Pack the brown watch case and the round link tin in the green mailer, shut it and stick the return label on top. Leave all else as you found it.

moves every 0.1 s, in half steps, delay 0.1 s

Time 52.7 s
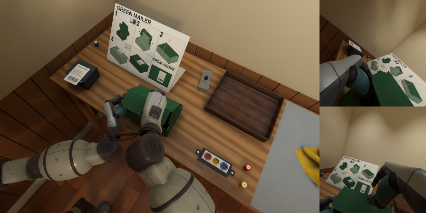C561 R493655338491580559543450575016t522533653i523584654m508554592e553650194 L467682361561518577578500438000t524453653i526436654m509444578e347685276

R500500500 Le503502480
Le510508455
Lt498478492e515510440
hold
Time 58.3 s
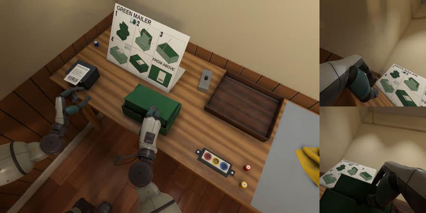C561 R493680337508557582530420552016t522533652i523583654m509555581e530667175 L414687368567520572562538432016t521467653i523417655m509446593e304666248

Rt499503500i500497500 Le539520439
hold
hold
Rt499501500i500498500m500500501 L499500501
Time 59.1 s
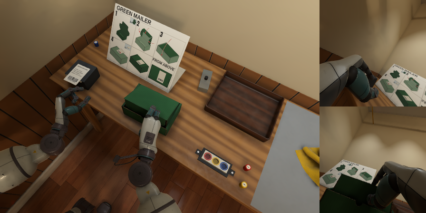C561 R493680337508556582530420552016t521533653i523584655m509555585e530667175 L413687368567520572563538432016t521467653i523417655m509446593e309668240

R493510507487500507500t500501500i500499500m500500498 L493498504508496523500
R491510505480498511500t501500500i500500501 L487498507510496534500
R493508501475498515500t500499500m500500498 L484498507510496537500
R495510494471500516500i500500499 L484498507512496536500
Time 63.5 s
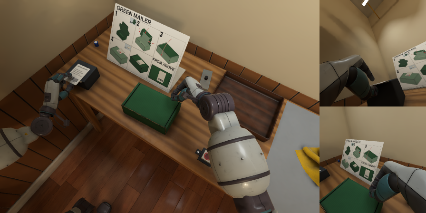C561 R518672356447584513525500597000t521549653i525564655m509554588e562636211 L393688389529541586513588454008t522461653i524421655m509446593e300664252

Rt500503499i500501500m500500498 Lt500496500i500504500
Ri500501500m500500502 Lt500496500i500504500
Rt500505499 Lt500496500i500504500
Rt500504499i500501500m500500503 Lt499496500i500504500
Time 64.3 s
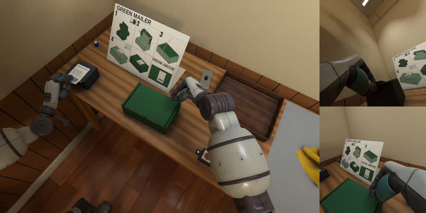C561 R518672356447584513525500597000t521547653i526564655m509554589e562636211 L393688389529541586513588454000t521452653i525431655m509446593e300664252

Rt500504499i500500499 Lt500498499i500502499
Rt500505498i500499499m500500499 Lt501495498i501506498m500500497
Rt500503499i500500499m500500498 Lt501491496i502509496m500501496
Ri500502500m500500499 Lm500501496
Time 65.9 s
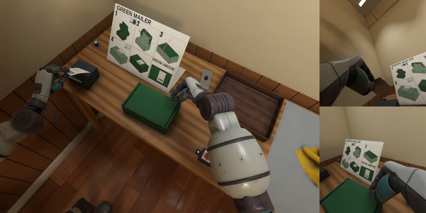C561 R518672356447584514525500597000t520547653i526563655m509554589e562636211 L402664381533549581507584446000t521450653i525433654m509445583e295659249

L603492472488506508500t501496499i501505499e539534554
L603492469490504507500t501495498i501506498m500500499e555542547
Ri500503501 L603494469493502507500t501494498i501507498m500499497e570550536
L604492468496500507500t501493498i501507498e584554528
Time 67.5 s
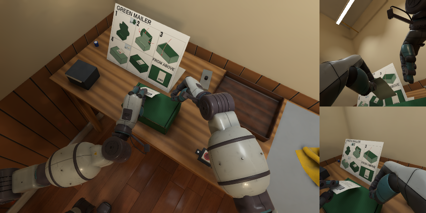C561 R518672356447584513525500597000t520547653i527562654m509554585e562636211 L488663354530544585500589454000t521450653i525433655m509445583e359688268

Rt500503499 Lt501493498i501506498m500500498
Lt501494498i501505498m500499497
Ri500504501 Lt501497499i500503499
Lm500500501
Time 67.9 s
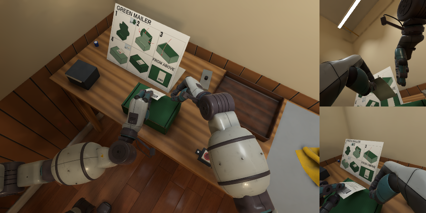C561 R518672356447584513525500597000t520547652i527562654m509554585e562636211 L491663352532541586500590457000t521450653i525433655m509444580e361688274

hold
Ri500503500 L500500503m500501503
hold
hold
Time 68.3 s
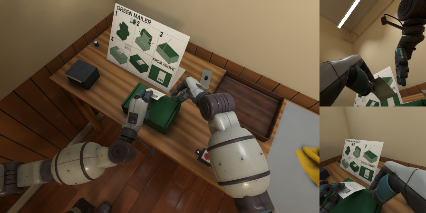C561 R519672356447584513525500597000t520547652i527563655m509554585e562636211 L491663353532541586500590457000t521450653i525433655m509445583e361688274

hold
L493520496
L488538493499500501500
L485540490490500504500t501496499
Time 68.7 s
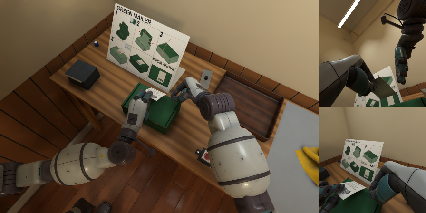C561 R519672356447584513525500597000t520547652i527563655m509554585e562636211 L490666352532541586499590457000t521450653i525433655m509445583e360688274

L486528491480498511500t501497499
L492520491474498516500t501496499e505504473
R496502501 L495514491470500517500e509502497
R468512516 L496514493468500519500t501495499i501505499e512500519
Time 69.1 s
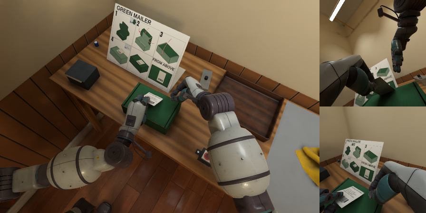C561 R518672356447584514525500597000t520547652i527563655m509554585e562636211 L488672350527555579493583445000t521450653i525433655m509445583e359688270

R437522535 L497514497467500520500i501506498m500500498e519500520
R419530543 L500516503465500519500t501494498m500499497e527498529
R424530541501502499500 L503514506465500519500t501492497i501507497e530496543
R447536528 L505516506467500520500i501508497m500499498e535496541
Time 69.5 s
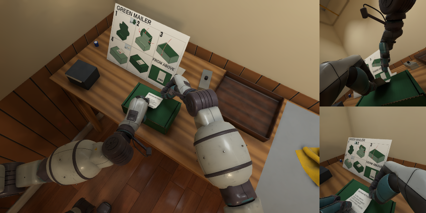C561 R506677363447584513525500597000t520547652i527563655m509554585e558641218 L487677349519575563483566427000t521450653i525433655m509445581e362688274

R470536515 L504514504470500517500t502492498m500500498e536496538
R489536505 L504508502480500511500e523496528
R497536500 Lt501494498i501506498
R500520500 Lt500498499i500502499m500500501
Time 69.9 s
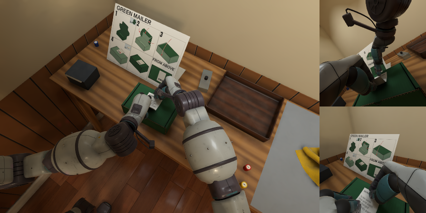C561 R500685366448584514526500597000t520547652i527563655m509554585e553646222 L487680349511586549477550417000t521449653i525433655m509444579e367687282

Rt500502499 Lt500501500i500499500
Rt500510496i501496497
Rt501518492i503487493m500500499 Lt500501500i500499500
R499506501t502521491i504483491m500500497 Lt500502500i500499500
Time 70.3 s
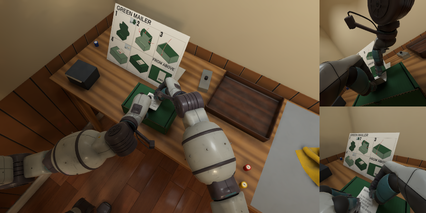C561 R500686365448584514526500597000t521549651i528563655m509554585e552647222 L487680349510586549477550417000t521450653i525432655m509444580e368687282

Rt501515494i501487494m500500496 Lt500504500i500497500
Rt500505498i494499499m500500496 Lt500509500i499493500m500500502
Rt500480505i492516506m500500510 Lt500514500i498490500m500499505
Rt500482505 L500500500t500516500i498490501m500501508
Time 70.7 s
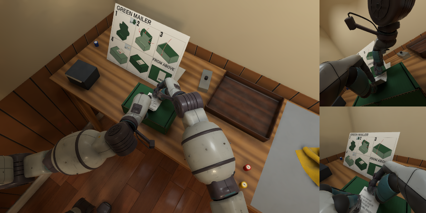C561 R500686366448584514526500597000t518560647i532559652m509554581e552647222 L487679349511586549477550417000t521457653i524427654m509444581e368687282

Rt502483505i497511504 Lt501513500m500500505
Rt500490502i499501500 Lt501509500i500497500
Rt499493502i499498499 Lm500500503
Rt499494502i499497499 Lt500501500
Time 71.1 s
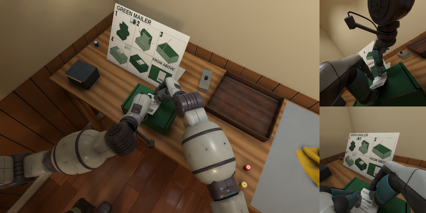C561 R500686366448584514526500597000t521545651i527570657m509554592e552647222 L487680349511586549477550417019t522471653i523419655m509444587e368687282

Rt500494501i500495498 Lt500499500
Rt500504498i501486495m500500497 Lt500498500m500500502
Rt501513495i503479491m500499496 Lt500497500
Rt502516495i503481492m500500496 Lt500496501m500500502
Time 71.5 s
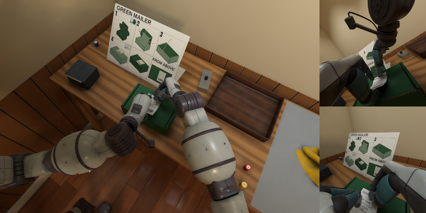C561 R500686366448584514526500597000t522544650i528560653m509554591e552647222 L487680349510586549477550417018t522470653i523419655m509445591e368687282

Rt501515495i500486493m500500496 Lt500496501
Rt500507498i499494497m500500496 Lt499496500m500501501
Rt500499500i501500500m500500496 Lt499497500
R501508499t500493501i501506502m500500496
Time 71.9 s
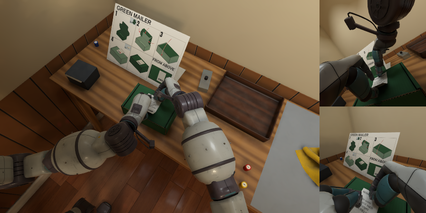C561 R500686366448584514526500597000t521545650i526560653m509554585e552647222 L487679349511586549477550417014t522466653i523419655m509445592e368687282

R500512500m500500496
R500512500t499499500i500499499m500501499 Lt498499500
Rt500508498i502487495
Rt500515496i502481492m500501500
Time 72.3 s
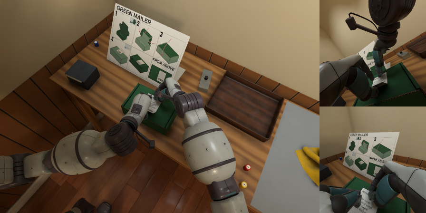C561 R500686366447584514526500597000t523544650i527562653m509555582e552647222 L487680349511586549477550417012t522465654i523419655m509446593e368687282

Rm500501498
R499510501m500500497 Lt498500500
Rt499508497i503491496m500500497
Rt499500499i502498499m500501497 Lt498501499
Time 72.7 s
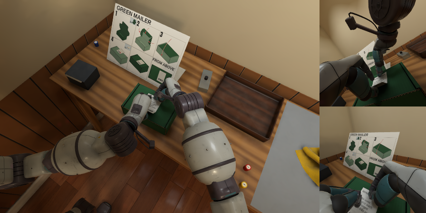C561 R500686365447584514526500597000t523546650i526560653m509555580e552647222 L487680349511586549477550417012t522464654i523419655m509446593e368687282

Rt498499499i501499499m500501497
Rt499507497i501491496m500500499 Lt501501500
Rt499512495i502486493m500500501
Rt499511496
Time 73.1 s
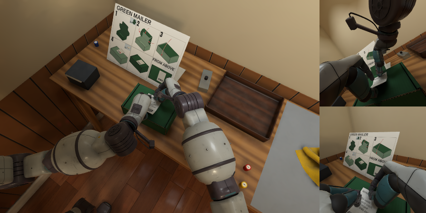C561 R500686365447584514526500597000t523545649i529560653m509556577e552647222 L487680349510586549477550417013t520465653i523419655m509446593e368687282

Ri499490495m500500501
Ri495494497
Rt499509496i495495497
Ri497493496
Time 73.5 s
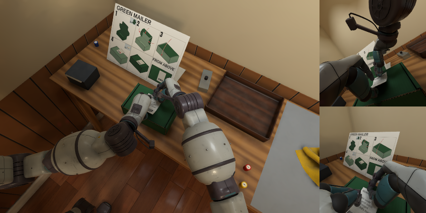C561 R500687365447584514526500597000t523546648i533558652m509556578e552647222 L487679349511586549477550417013t521466653i523419655m509446593e368687282

hold
Rt499508497
Ri497494497
Rt498507497
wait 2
Rt498507497
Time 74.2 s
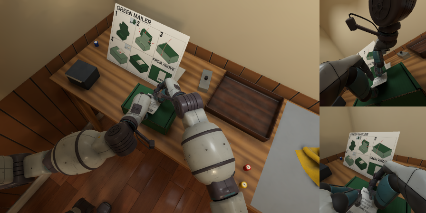C561 R500687365447584514526500597000t523546647i533558652m509556578e552647222 L487679349511586549477550417013t521466653i523419655m509446593e368687282

hold
hold
hold
hold
hold
hold
hold
Ri499493497
hold
Ri498494497
Ri497495497
hold
hold
hold
Rt498507497
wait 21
Ri498494497
L499500499
L491494484
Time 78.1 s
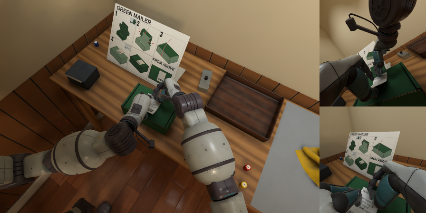C561 R500687365447584514526500597000t523547647i534558651m509556578e552647222 L487679349511586549477550417013t521466653i523419655m509446593e368687282

L479486465
Ri498495498 L467482459
R500504500 L459478470e468500489
R495492491500498500500 L445474505e454494510
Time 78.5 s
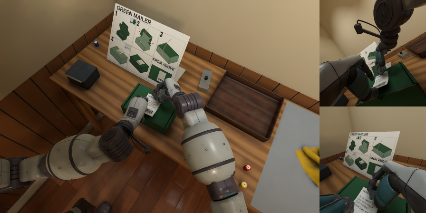C561 R500687365447584514526500597000t523547647i534557651m509556578e552647222 L483677343511586549477550417013t521465653i523419655m509446593e364688278

R488480481500496500500 L432472539e444486528
R477480467500496500500t499503499i497497499m500500499 L427470560e439480538
R468498454t499496502i496503502m500501497 L428472567e439478540
R473518459t499489504i496509504 L434472570e442476543
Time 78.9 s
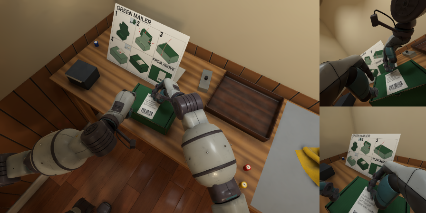C561 R497684362447584513524500597000t520549646i534557651m509556578e553647219 L470671349511586549477550417013t521465653i523419655m509446592e353685283

R487526480t499487504i496511504m500500499 L437470573e448474546
R497520494t501498501i499500500m500498505 L441470577e449472548
R500512497t502512497i501486494 L445476576e450472544
R497498491t502517496i500479490m500499503 L463482551e469480529
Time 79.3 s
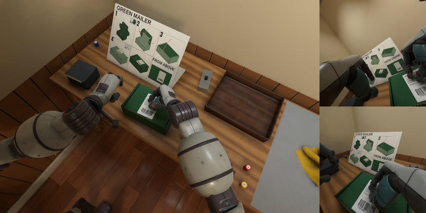C561 R494686356447584513524500597000t520540649i529566655m509556577e553648214 L456665363511587549477550417013t521465653i523419655m509446592e341680292

R496484481t501516496i500486493m500501500 Le488492511
R500484462t501510498i499491496m500501498
R502496446t501502500i497499499m500501497
R502514455t500492502i493508503m500501497
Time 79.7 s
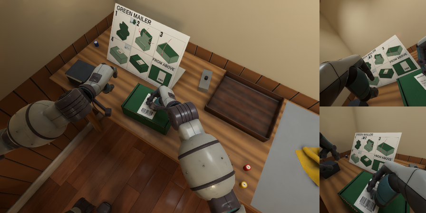C561 R493684352447584513524500597000t520550648i534555651m509556580e554647211 L452663370511587549477550417013t521465653i523419655m509446592e337677296

R501524477t501489503i495510503 L500500500
R500520494m500499503
R499512501t501501501i500496499m500498506
R490498504t501511498i502484494
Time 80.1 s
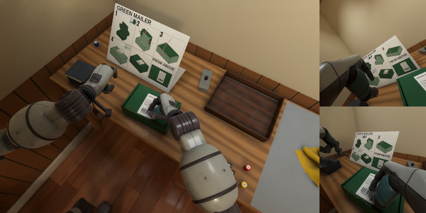C561 R494687346447584513524499597000t521543649i528565654m509556577e555647205 L452662370511586549477550417013t521465653i523419655m509446592e337677296

R478486509t501516495i502479491m500500501
R464484520t501512496i501487494m500501497
R455492525t501504499i501495498e482514536
R462512521t501496501i500502501m500500497e481516526
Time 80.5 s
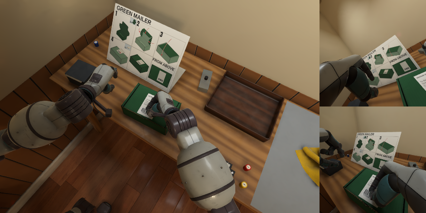C561 R490685348447584513524500597000t520546650i528559653m509555581e553649208 L452662370510586549477550417013t521465653i523419655m509446592e337677296

R481524512t499492502i494508503m500501498e485514511
R494522503m500500501e491510503
R500512500t500498501i499500500m500499504e497504500
R507498513t500507499i502488495m500499505e501498510
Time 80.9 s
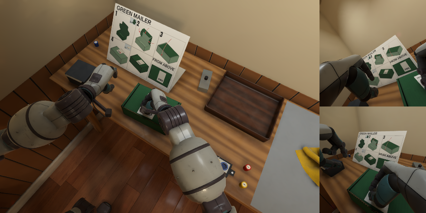C561 R485687351447584513524500597000t522544650i527565655m509556578e551651212 L452662370511586549477550417013t521465653i523419655m509446592e337677296

R516484532t501516495i503479490m500500502e505490526
R532482563m500500499
R544490582t502516495m500500497
R537510566
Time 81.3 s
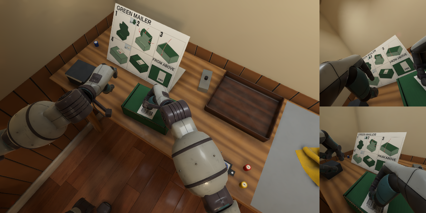C561 R488684357447584513524500597000t521545650i526559653m509555582e551649217 L452662370510586549477550417013t521465653i523419655m509446592e337677296

R521522535m500501498
R507520510i504483493
R503512500t501513496i503486494m500501498
R509500497t500506498i502493497m500501497
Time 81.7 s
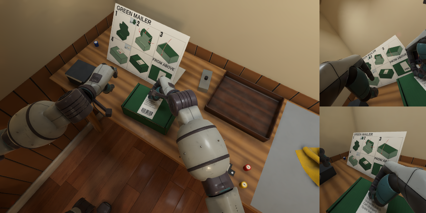C561 R494686367447584513523500597000t522546651i526560653m509556579e550648224 L452662370510586549477550417013t521465653i523419655m509446592e337677296

R519486491t499498500i501500500m500501497 L501502504
R535484481t499494501i497504501m500500499
R545492475m500498504
R536514477t500499500i499500500m500498506
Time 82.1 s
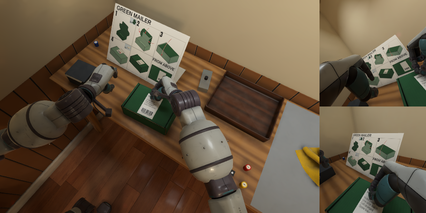C561 R497684365447584513524500597000t521543651i527561654m509557576e552647222 L452663370511586549477550417013t521465653i523419655m509446592e337677296

R519526488t501510497i502489496m500499506
R506522497t502519494i503480492m500500502
Rt501518494i503483492m500500499
Rm500501497
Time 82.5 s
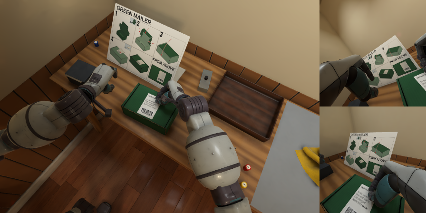C561 R502686362447584513524500597000t523543651i527558653m509555583e554646218 L452662370511586549477550417013t521465653i523419655m509446592e337677296

Rt500515495i504488494m500500497
Rt499507498i502496498m500500497
Rt498504499i500498499m500501497
Rt498512495i496493496m500501499
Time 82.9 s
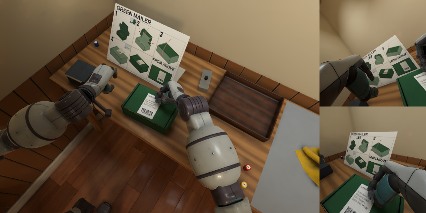C561 R503686361447584513524500597000t525544651i534557653m509555579e554646218 L452663370510586549477550417013t521465653i523419655m509446592e337677296

Rt498515494i500487493
Rt498514494
Ri496490495
R501486499t498512495i495493497e509490497
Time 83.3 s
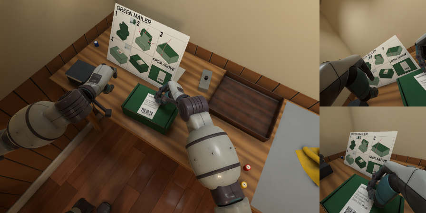C561 R503687362447584513524500597000t525545650i535556652m509556578e554646218 L452663370511586549477550417013t521465653i523419655m509446592e337677296

R504446493i495494497e520476495
R512412478t500507497i496495497m500499502e530464483
R526410454t499495501i494510502m500499506e537458463
R535424435t499483503i493525504m500499508e540456443
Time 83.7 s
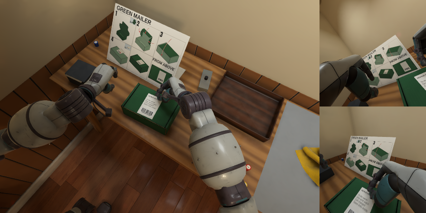C561 R504674359447584513524500597000t521548648i532558652m509556579e560640214 L452662370511586549477550417013t521465653i523419655m509446592e337677296

R541432429t499481503i494529504m500498510
R543432429t499485503i496520502m500499509
R543434429t500494502i497507500
R533448444t501500501i498500499
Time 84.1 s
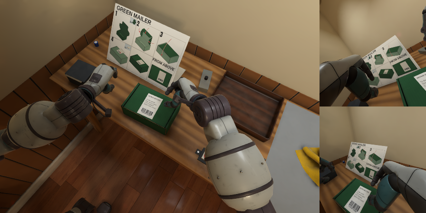C561 R512661346448584514524499597020t520530651i526586657m509554590e565633204 L452662370511586549477550417013t521465653i523419655m509446592e337677296

R517476471i499498499
Rt501502500
Rt501502501
R500500503i500499500
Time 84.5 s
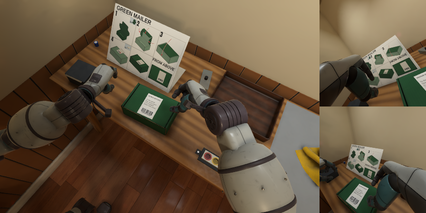C561 R516655339447584513524500597019t520530652i524586655m509554592e569627196 L452663370511586549477550417013t521465653i523419655m509446592e337677296

hold
Rt500501500i499499500
R499500499
R499500499
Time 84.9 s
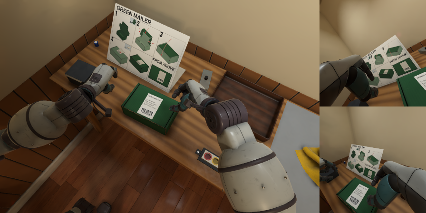C561 R516655339447584513524500597018t521531653i523585655m509554592e569627196 L452662370511586549477550417013t521465653i523419655m509446592e337677296

hold
Rt500501500
hold
hold
